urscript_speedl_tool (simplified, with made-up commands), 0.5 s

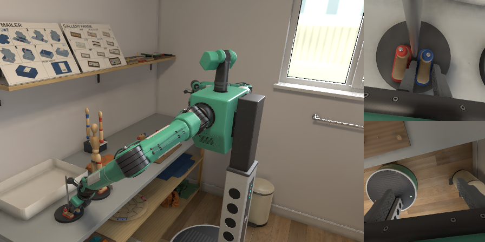R 128 647 1993, 0 100 0, 49 0 87, 110. L -471 897 1123, -46 85 25, 47 0 88, 27. Base. Camera 927, 2 34 94, 100 -6 0

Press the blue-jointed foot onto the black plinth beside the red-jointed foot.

right: speedl(in_tool([0.000, 0.000, 0.000, 0.00, 0.00, 0.00]), a=5)
right: rq_move(0)
left: speedl(in_tool([0.005, 0.000, -0.006, 0.00, 0.00, 0.00]), a=5)
left: rq_move(193)
set_base([0.000, 0.000, 0.000])
